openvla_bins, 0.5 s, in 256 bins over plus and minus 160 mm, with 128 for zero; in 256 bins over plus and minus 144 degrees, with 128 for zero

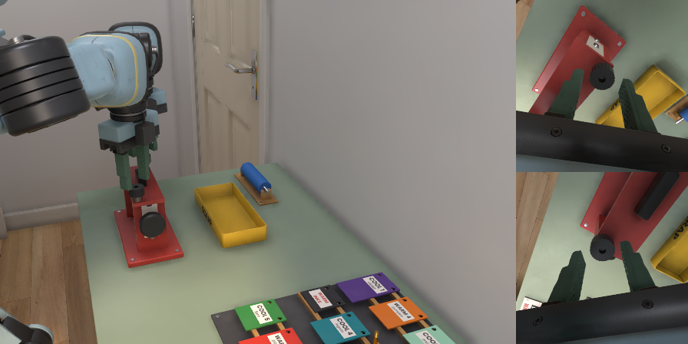R -232 11 972, -1 91 41, 45 -37 81, 42. L -250 -53 1117, 0 91 41, 70 -29 65, 42. Base. Camera 1381, 0 -91 -41

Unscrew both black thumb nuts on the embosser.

128 141 134 128 128 128 39 128 140 133 128 129 128 38 128 128 128
